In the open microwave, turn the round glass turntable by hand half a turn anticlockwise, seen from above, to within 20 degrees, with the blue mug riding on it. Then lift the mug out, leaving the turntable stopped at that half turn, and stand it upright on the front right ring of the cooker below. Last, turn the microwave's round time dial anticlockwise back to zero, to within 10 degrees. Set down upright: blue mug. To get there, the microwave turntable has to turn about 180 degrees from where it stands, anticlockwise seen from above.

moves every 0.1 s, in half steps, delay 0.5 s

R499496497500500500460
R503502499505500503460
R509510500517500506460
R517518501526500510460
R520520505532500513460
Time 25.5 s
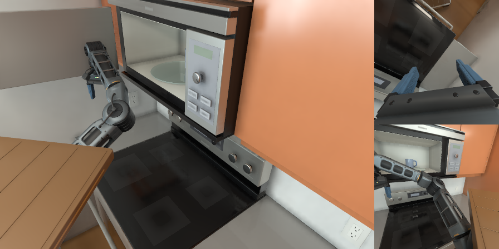C531 R401629520501600500401501513094e440611450

R520518505535502515460
R518514504537502515460
R518510504535504515460e553552450
R516508503535506515460e547554452
R514504502534506516463e543556452
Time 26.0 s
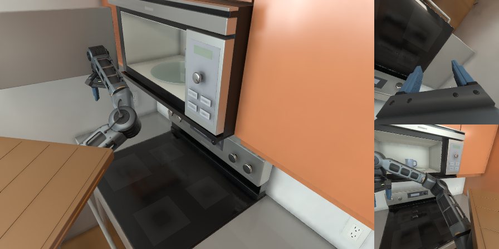C531 R404633521494598517401492512063e450617443

R513502504533506518500
R513496504533508518500
R513494504533510518500
R513490502533512520500
R511490501532512522500
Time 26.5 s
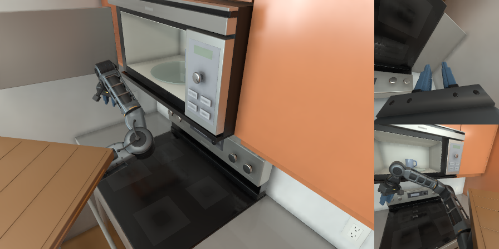C531 R409637523483585549404474510018e463632429

R510486502530512521500
R510484502530514521500
R509482500529514523500
R509480500529514523500e505558480
R509478500527516522500
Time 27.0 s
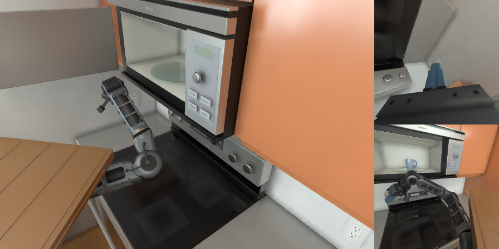C531 R413636524475562574411454508000e471649419

R507476499526516524500
R507476499526516524500
R507476499525516523500
R507474499524518525500
R507472499525518527500
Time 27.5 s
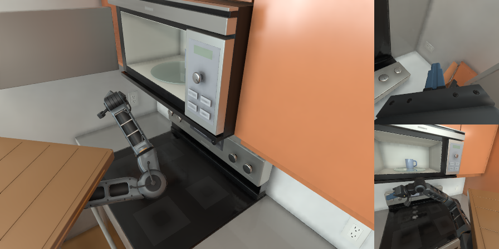C531 R416632525477535591424435505000e472665414

R505472498523518526500
R505472498524518525500
R506472496523518526500
R506472496521518526500
R506470496521518526500e467536542
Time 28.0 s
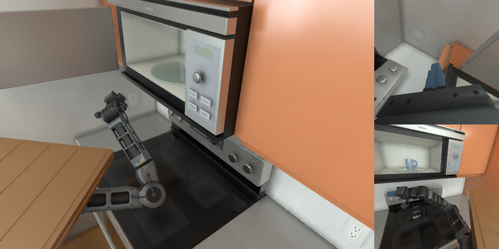C531 R418625525487508599442419499000e469681417

R506470496522518528500e463532545
R506470496521518530500
R504468495519518529500
R504468495518520526500
R505468494518520528500
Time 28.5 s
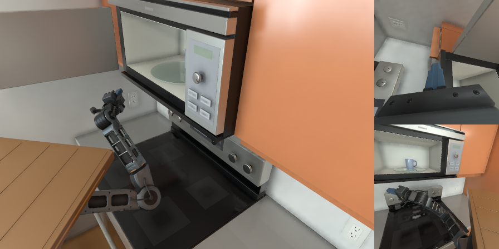C531 R420618525504486599462408489000e462694427

R505468494519518529500e458502555
R505466494519518529500e461494554
R504466495517520530500e462486557
R503466495517518530500e459480558
R503466493517518530500e458476555
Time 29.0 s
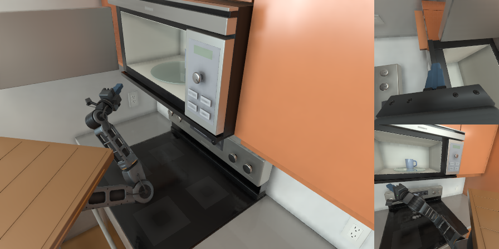C531 R422611524527473593485404476000e451699442

R503464493517518530500e458470555
R502464492517518530500e460464552
R501464494516518532500e457458553
R501462494516518532500e453454553
R500460491516518532500e435462558
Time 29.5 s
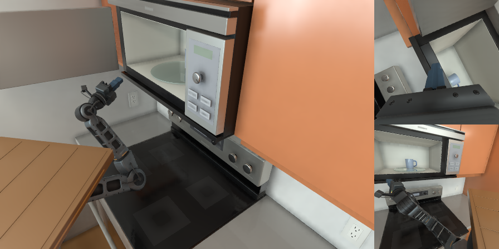C531 R424603523550470581507408461000e440695457

R500462491515516529500e421468558
R499464493511514528500e422470552
R498470495509512522500e435472540
R498478495507510514500e452480526
R500486496505506509500e471490515
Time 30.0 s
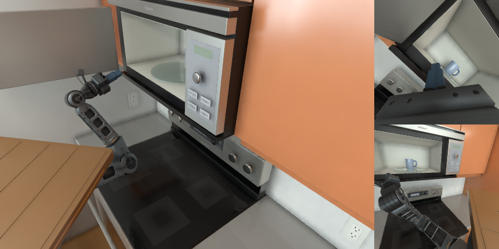C531 R425593522570476567525420445000e427684472

hold
hold
hold
R499496497
hold
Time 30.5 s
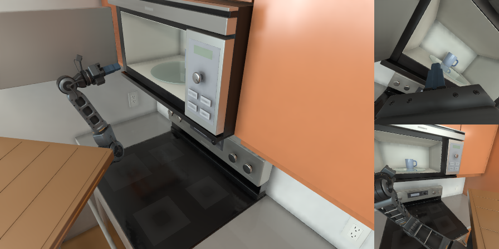C531 R424587521580485559533430437000e412678481

R500494496
R500492496
R500494496
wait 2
R523496511499498511500e473500509
R547494527500496522500e448494520
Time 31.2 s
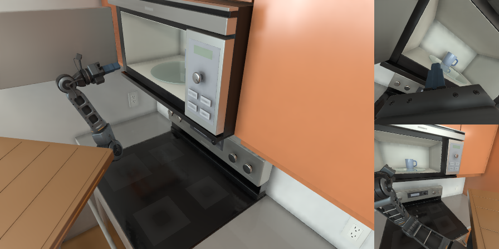C531 R425586521580485558533430436000e412678482

R563494539501496529500e428482526
R574494544502496534500e440464523
R577494548500496538500
R578496546500496538500
R578494546502494538500e495432506
R575492547502494538500
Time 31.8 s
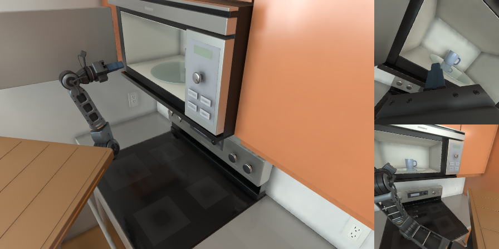C531 R431586525580493560542435437000e403676485

R573492546502494538500e498418499
R573492546502496537500e512414493
R572492548501496536500
R574494544501494536500
R561502536502494532500
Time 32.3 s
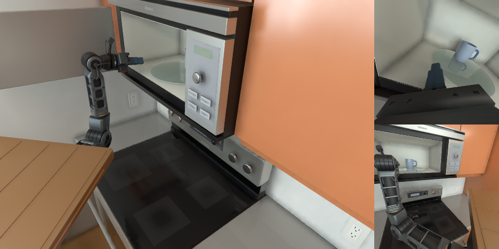C531 R453585538575521563564454439000e399658488

R545516526502496523500
R526524515501498512500
R513528506502500505500
R503522499
R501516498500500500500
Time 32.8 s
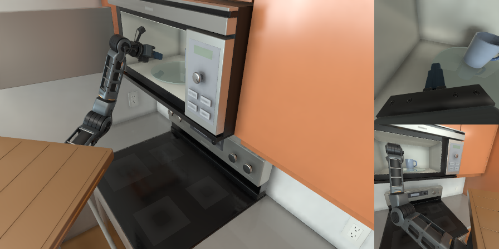C531 R473585552560544566579479442000e406635483

hold
R502508496
hold
hold
R495506491496502503500
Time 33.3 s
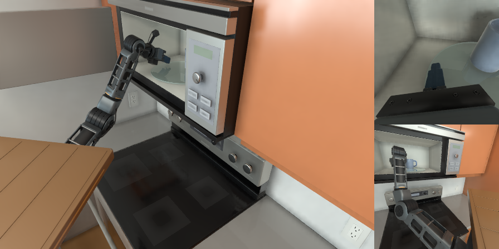C531 R478591555556548568581486443000e407637483

R486504482498504504500
R474504466500506504500e467514513
R468504451500506504500e445512518
R466504437502506505500e431508518
R468504427502508505500e431502516
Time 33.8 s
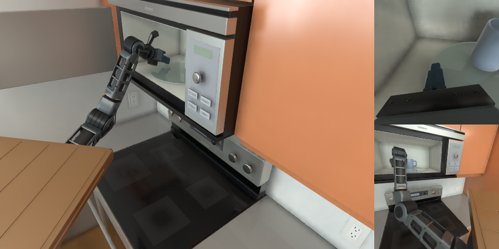C531 R477591555556548568581486443000e407638483

R478504421501510507500e433494510
R487504421501510507500e437484506
R499504418503508508500e455482501
R510504418504508506500e463480498
R522504422502508505500e476474495
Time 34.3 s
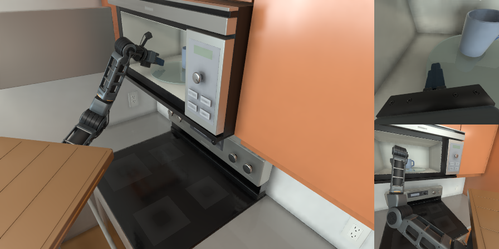C531 R469591543557548567579491439000e392641487

R530506428501508507500e498478495
R543506432503510508500
R552504436503510508500
R563504448504508506500
R570504456504508506500
